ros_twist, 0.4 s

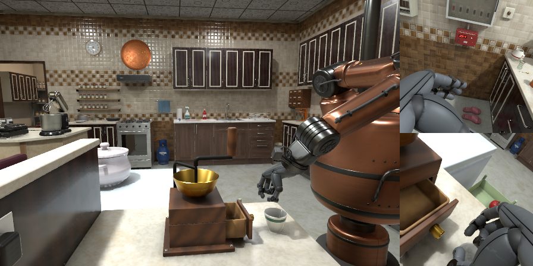R 284 -525 1003, 16 -30 -94, -98 -17 -11, 10, tips 15 23 90, 15 56 91, 5 36 62, -9 34 55. L 447 55 1347, 32 -78 -54, -90 -43 9, 81, tips 13 10 103, 18 -89 104, 3 -89 105, -11 -90 102. Camera 850 -760 1264, -99 10 -13, 10 99 0

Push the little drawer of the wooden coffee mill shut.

right_twist: {linear: {x: -0.042, y: -0.036, z: -0.045}, angular: {x: -0.33, y: 0.21, z: -0.42}}
right_gripper: {position: 0.010}
right_thumb: {thumb_x: 0.000, thumb_y: 0.000, thumb_z: 0.000}
right_index: {index_x: 0.000, index_y: 0.000, index_z: 0.000}
right_middle: {middle_x: 0.000, middle_y: 0.000, middle_z: 0.000}
right_ring: {ring_x: 0.000, ring_y: 0.000, ring_z: 0.000}
left_twist: {linear: {x: 0.000, y: 0.000, z: 0.000}, angular: {x: 0.00, y: 0.00, z: 0.00}}
left_gripper: {position: 0.081}
left_thumb: {thumb_x: 0.000, thumb_y: 0.000, thumb_z: 0.000}
left_index: {index_x: 0.000, index_y: 0.000, index_z: 0.000}
left_middle: {middle_x: 0.000, middle_y: 0.000, middle_z: 0.000}
left_ring: {ring_x: 0.000, ring_y: 0.000, ring_z: 0.000}
